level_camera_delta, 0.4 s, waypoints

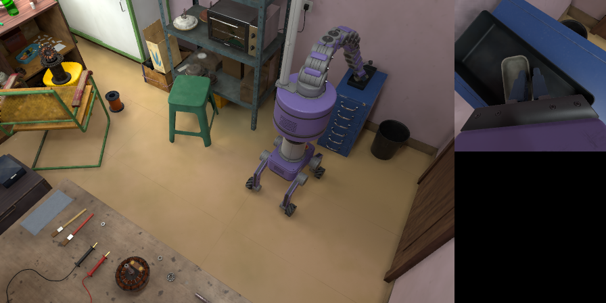R 993 1624 1903, 57 81 14, 24 -1 -97, 16. Base. Camera 1653, -1 80 60, 100 1 0

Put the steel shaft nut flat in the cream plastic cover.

R511369460500505498519
